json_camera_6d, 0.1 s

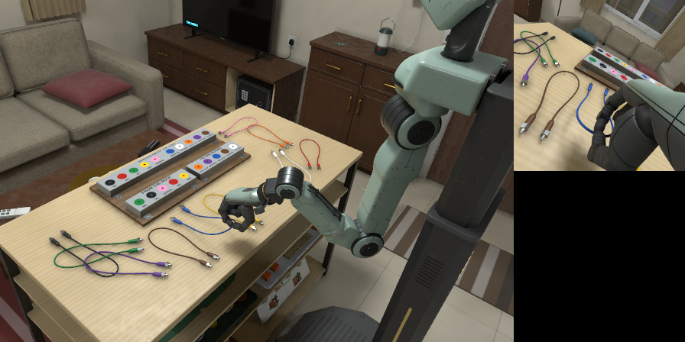R -73 167 1239, -24 83 51, -76 -49 43, 0, tips 23 44 128, 27 61 131, 8 54 76, -14 51 67. Base. Camera 931, 9 -81 -58
{"arm": {"position": [-0.073, 0.167, 1.239], "rotation": [-0.606, 0.284, -0.743, -0.759, -0.486, 0.434], "gripper": 0.000, "thumb": [0.023, 0.044, 0.128], "index": [0.027, 0.061, 0.131], "middle": [0.008, 0.054, 0.076], "ring": [-0.014, 0.051, 0.067]}, "base": [0.000, 0.000, 0.000]}

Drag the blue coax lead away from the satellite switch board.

{"arm": {"position": [-0.061, 0.204, 1.253], "rotation": [-0.611, 0.291, -0.736, -0.763, -0.466, 0.448], "gripper": 0.000, "thumb": [0.022, 0.048, 0.126], "index": [0.026, 0.055, 0.127], "middle": [0.008, 0.054, 0.076], "ring": [-0.014, 0.052, 0.068]}, "base": [0.000, 0.000, 0.000]}
